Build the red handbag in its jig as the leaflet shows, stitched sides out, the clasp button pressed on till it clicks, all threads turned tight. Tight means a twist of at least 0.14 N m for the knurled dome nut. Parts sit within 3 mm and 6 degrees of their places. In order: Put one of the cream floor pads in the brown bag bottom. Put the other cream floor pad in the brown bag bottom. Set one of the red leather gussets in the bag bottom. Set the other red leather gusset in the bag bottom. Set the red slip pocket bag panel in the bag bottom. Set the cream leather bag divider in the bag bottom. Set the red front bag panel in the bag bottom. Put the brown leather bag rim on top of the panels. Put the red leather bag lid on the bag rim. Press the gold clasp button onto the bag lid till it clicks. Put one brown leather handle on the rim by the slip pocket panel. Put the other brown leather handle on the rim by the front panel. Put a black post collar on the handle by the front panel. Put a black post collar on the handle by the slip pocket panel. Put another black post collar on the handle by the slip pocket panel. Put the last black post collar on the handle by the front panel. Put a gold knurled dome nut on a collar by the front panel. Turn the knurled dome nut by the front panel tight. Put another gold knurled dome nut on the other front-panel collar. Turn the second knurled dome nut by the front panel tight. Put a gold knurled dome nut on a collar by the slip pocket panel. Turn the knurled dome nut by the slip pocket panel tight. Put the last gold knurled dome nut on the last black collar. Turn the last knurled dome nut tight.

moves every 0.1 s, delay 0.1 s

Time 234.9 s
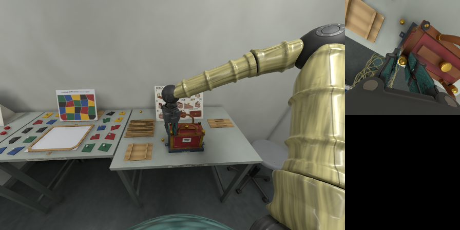C536 R497615371501600500586500551024e605511347

R500500500500447500500e509519507
R500500500500447500500e508519507
R500500499500446500500
R499500499500446500500e506516506
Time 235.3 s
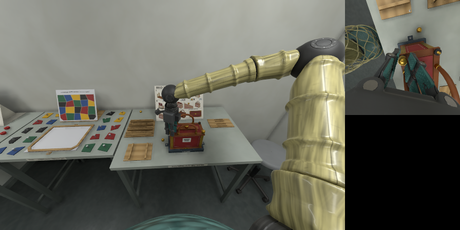C536 R497615371501600500532500595024e608517349

R499500499500447500500
R500500500500448500500e505515505
R500500500500449500500
R500500500500450500500e505514504
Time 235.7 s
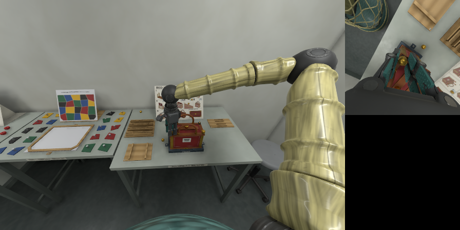C536 R497615371501600500455501589024e610524352

R500500500500450500500
R500500499500449500500e503514504
R499500499500449500500
R499500500500449500500e504511503
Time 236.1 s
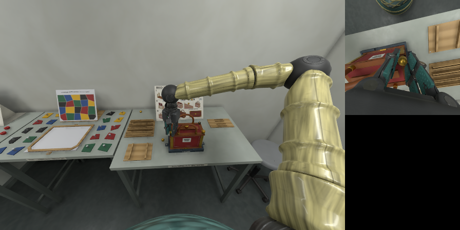C536 R497615370501600500403501524024e612531354

R500500500500449500500
R500500499500450500500e504513503
R500500500500450500500
R500500500500449501500e503511502
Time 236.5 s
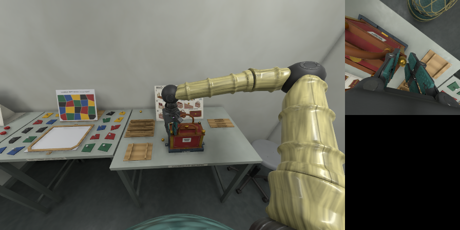C536 R497615370501600500409501458024e613534355

R500500500500449500500
R500500499500459500500e502508502
R499500499500479500500
hold
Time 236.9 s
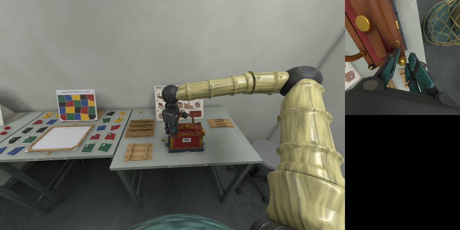C536 R497615370501600500453500412024e615538355

hold
hold
R499500500500521500476
R500500500500542500500e498493498
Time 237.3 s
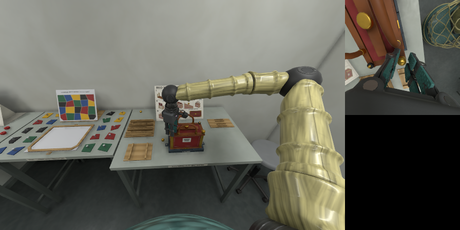C536 R497615370501600500444500417020e614537355

R500499500500550500500
R500499499500551500500e498492498
R499499499500551500500
R499499500500552500500e496490498
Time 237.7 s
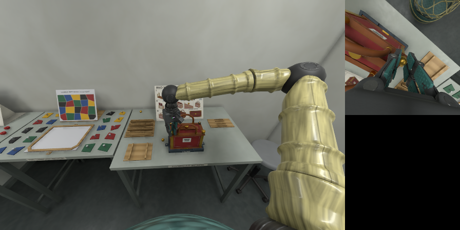C536 R497615370501600500405501469017e614535355

R499499500500552500500
R500499500500553500500e498489496
R500499499500553500500
R500499499500553500500e495489497
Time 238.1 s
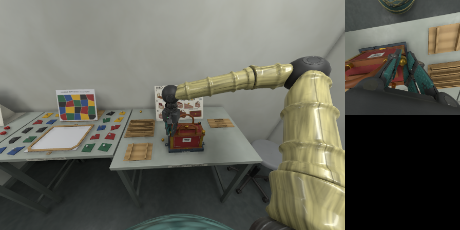C536 R497615371501600500411501546017e613530353

R499499500500552500500
R499499500500552500500e495487496
R499499500500553500500
R500499499500553500500e496486495
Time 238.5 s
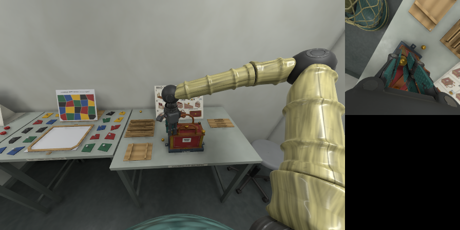C536 R497615371501600500481500598017e610522351

R500499499500553500500
R499499500500553500500e493485496
R499499500500552500500
R499499500500552500500e493484494
